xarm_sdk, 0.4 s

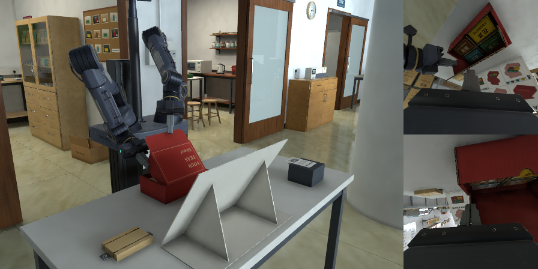R 453 -301 120, 90 -2 -44, 4 100 3, 2. L 442 -179 231, 34 -37 -87, 75 66 1, 0. Base. Camera 1352 -969 538, -66 71 -26, 73 68 1
right.set_servo_cartesian([452.6, -301.1, 120.3, 175.8, 64.0, 174.2])
right.set_gripper_position(13)
left.set_servo_cartesian([441.7, -179.4, 231.0, 179.4, 29.9, 131.4])
left.set_gripper_position(0)
base.move(0.0, 0.0, 0.0)

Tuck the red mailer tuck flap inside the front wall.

right.set_servo_cartesian([453.0, -301.4, 118.8, 175.3, 63.5, 173.8])
right.set_gripper_position(1)
left.set_servo_cartesian([417.1, -180.2, 188.2, 179.6, 30.1, 131.7])
base.move(-0.1, 0.0, 0.0)
